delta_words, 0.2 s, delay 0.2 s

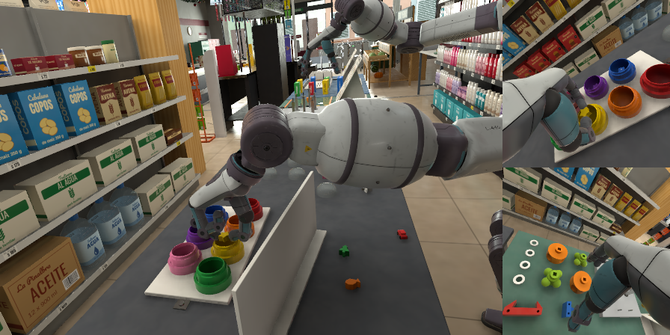R 266 130 1364, 0 100 0, -81 0 59, 119, tips 21 -14 152, 30 130 154, 6 130 155. L -98 358 552, 0 100 0, 96 0 -27, 9, tips 24 -37 133, 27 -76 135, 9 -56 79. Base. Camera 402, -4 35 94, 99 12 0

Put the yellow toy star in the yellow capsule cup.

R right 0t500500500 L up 1 open 2t500501500i500499500m500500500 B500500500
